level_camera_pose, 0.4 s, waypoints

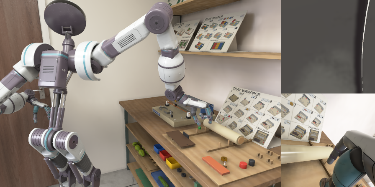R 363 451 1102, 29 95 -13, 86 -32 -40, 24, tips 21 27 153, 22 89 155, 8 55 93. L -773 553 1470, 17 89 -43, -98 19 2, 93, tips 21 -1 153, 30 -115 154, 6 -115 154. Base. Camera 1397, -1 24 97, 100 2 0
R591613525529595487586468460024t500500500i500500500m500500500 L307638618517589457402519502093t500500500i500500500m500500500 B500500500

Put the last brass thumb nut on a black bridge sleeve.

R596623486516598492587482455024 L307638618517589457402519502092
